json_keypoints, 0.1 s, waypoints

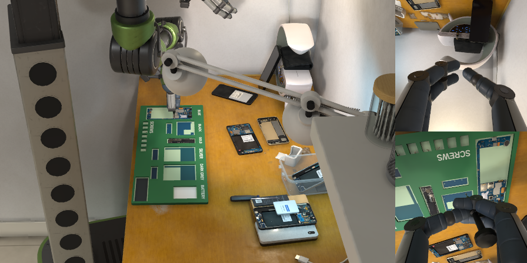R 230 37 74, 7 8 -99, 29 95 9, 0, tips 0 4 125, 12 -2 128, -12 3 128. L 438 166 302, 71 -29 -64, 35 94 -4, 4, tips 0 11 146, 12 -10 147, -12 -10 147. Base. Camera -115 -1398 1054, 23 78 -58, 96 -28 0
{"right": {"points": [221.4, 28.4, 192.9, 227.3, 27.9, 72.6, 233.2, 47.0, 74.5], "thumb": [0.0, 4.2, 124.8], "index": [11.5, -1.9, 128.2], "middle": [-11.5, 3.0, 127.8]}, "left": {"points": [352.7, 200.9, 378.9, 442.5, 177.0, 301.9, 434.0, 154.4, 302.8], "thumb": [0.0, 10.9, 145.7], "index": [11.5, -10.3, 146.7], "middle": [-11.5, -10.3, 146.5]}, "base": [0.0, 0.0, 0.000]}

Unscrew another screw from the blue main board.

{"right": {"points": [165.7, 44.6, 195.1, 163.5, 41.7, 74.7, 178.6, 54.7, 75.8], "thumb": [0.0, 17.9, 112.1], "index": [11.5, -15.9, 118.5], "middle": [-11.5, -8.5, 120.2]}, "left": {"points": [352.3, 200.5, 379.1, 442.2, 177.2, 302.1, 433.3, 153.6, 303.0], "thumb": [0.0, 12.0, 146.4], "index": [11.5, -10.8, 146.6], "middle": [-11.5, -10.4, 146.5]}, "base": [0.2, 0.0, 0.000]}
